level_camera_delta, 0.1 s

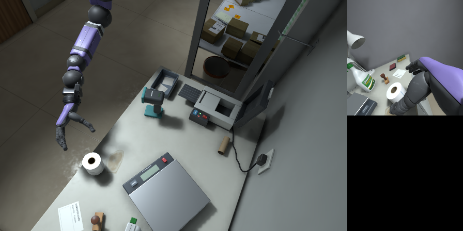R -282 780 351, 62 43 -66, -73 0 -68, 93, tips 15 -10 122, 21 103 119, 4 105 123, -13 105 119, -28 102 98. Base. Camera 1676, 9 85 52, 99 -10 0

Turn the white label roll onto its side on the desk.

R500522500t500500500 B500500500
